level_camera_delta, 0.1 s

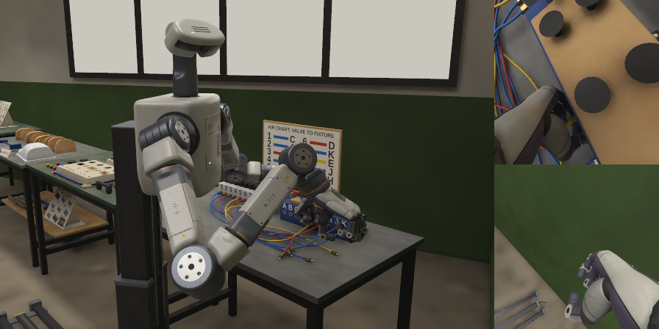R 216 412 978, 0 100 0, 98 0 -20, 16, tips 17 25 106, 17 69 108, 6 44 74, -10 41 66, -22 40 60. L 285 699 1846, 40 86 -32, 64 -51 -57, 1, tips 17 -35 106, 18 -58 107, 7 -45 63, -10 -43 56, -22 -42 51. Base. Camera 728, 0 22 97, 100 0 0

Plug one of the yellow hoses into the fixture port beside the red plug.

R501500501500500500501t500499500i499500500m500500500r500500499l500500500 L509497505481496482499t505475482i505523484m500500501r500501500l500500500 B500500500
